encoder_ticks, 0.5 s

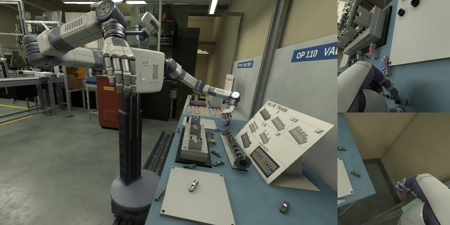R joints 95 75 -75 106 -110 84 -133, 545 -420 1207, 0 0 -100, 95 -30 0, 96, tips 15 -12 123, 21 106 124, 4 106 125, -13 107 122, -28 104 102. L joints 28 59 -27 68 104 -85 -122, 502 450 897, 30 -9 -95, 26 96 -1, 9, tips 15 -30 125, 15 -64 126, 7 -43 74, -10 -40 66, -21 -38 59. Torso joints 781. Base. Camera 939 -646 1270, -67 69 -28, 71 71 7
3131,2903,1195,3256,793,3000,530,96,15,-12,123,21,106,124,4,106,125,-13,107,122,-28,104,102,2366,2719,1742,2820,3234,1080,664,9,15,-30,125,15,-64,126,7,-43,74,-10,-40,66,-21,-38,59,781,0,0,2048

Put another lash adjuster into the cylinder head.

3131,2902,1195,3256,793,3000,531,96,15,-12,123,21,106,124,4,106,125,-13,107,122,-28,104,102,2364,2712,1740,2808,3229,1084,653,0,15,-36,124,16,-56,125,6,-43,74,-10,-40,65,-21,-39,59,781,0,0,2048
